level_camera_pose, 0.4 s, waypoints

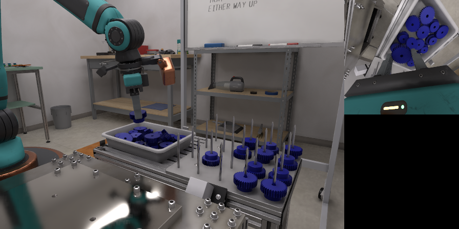R -108 167 692, 8 99 11, -20 -9 98, 50. Camera 300, 0 25 97, 100 1 0
R473542423508599511480491598050

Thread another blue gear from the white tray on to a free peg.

R495538413507600506509493599040
